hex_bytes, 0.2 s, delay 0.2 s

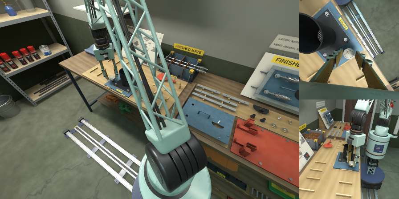R -302 606 793, 1 100 0, -98 1 -22, 57. Base. Camera 678, 0 74 67, 100 0 0

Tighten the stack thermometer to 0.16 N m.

80A7FB8018057FF7F6BCF800800800
